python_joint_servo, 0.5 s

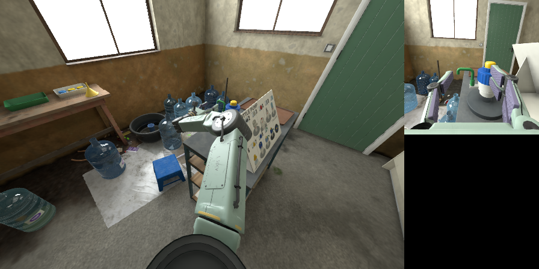R joints 26 104 -125 77 -159 91 117, 983 -135 180, 65 -76 6, -76 -65 4, 76. Torso joints 605. Base. Camera 241 -8 584, 76 -7 -65, -10 -100 0
arm.servo_j([0.452, 1.810, -2.187, 1.338, -2.776, 1.592, 2.044])
arm.gripper.move(0.076)
torso.move(0.605)
base.move(0.000, 0.000, 0.000)

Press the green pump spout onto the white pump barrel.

arm.servo_j([0.452, 1.810, -2.187, 1.337, -2.777, 1.594, 2.044])
arm.gripper.move(0.080)
